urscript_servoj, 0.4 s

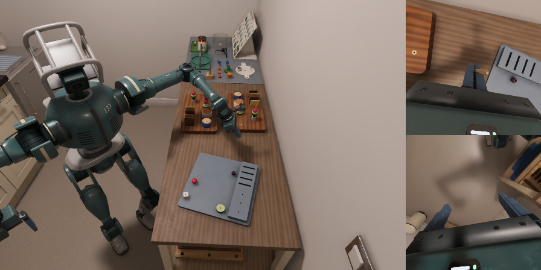R joints 145 87 -122 115 102 -109 29, 333 -417 233, 0 0 -100, 0 100 0, 110. L joints 91 90 -95 106 -117 70 60, 447 540 121, 39 31 -86, 62 -78 0, 3. Torso joints 395. Base. Camera 976 -233 1011, -51 50 -70, 70 72 0
servoj([2.5246, 1.5217, -2.1365, 2.0096, 1.7811, -1.9015, 0.5104]) # right
rq_move(0) # right
servoj([1.5922, 1.5660, -1.6515, 1.8474, -2.0370, 1.2240, 1.0444]) # left
rq_move(248) # left
set_torso([0.395])
set_base([0.000, 0.000, 0.0000])

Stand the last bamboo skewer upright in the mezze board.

servoj([2.5165, 1.5206, -2.1244, 2.0090, 1.7826, -1.9049, 0.5113]) # right
servoj([1.6547, 1.7965, -1.7061, 1.8157, -1.9880, 1.1525, 0.8380]) # left
rq_move(255) # left
set_torso([0.393])
